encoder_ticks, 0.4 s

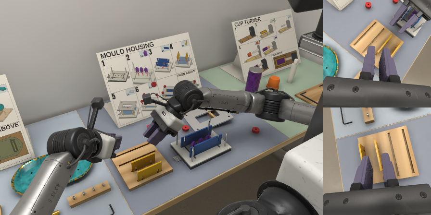R joints 67 7 -68 95 -108 65 -6, 483 173 126, 6 71 -70, 100 -7 1, 20. L joints 64 80 -61 121 -71 45 -26, 472 296 178, 42 -68 -60, -85 -53 0, 12. Torso joints 226. Base. Camera -74 454 693, 70 -40 -59, -50 -86 -1
2812,2126,1278,3131,821,2783,1978,20,2775,2957,1351,3425,1237,2558,1748,12,226,0,0,2048

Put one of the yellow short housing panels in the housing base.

2800,2055,1252,3027,837,2754,1895,20,2757,3025,1376,3370,1327,2552,1666,12,227,0,0,2048
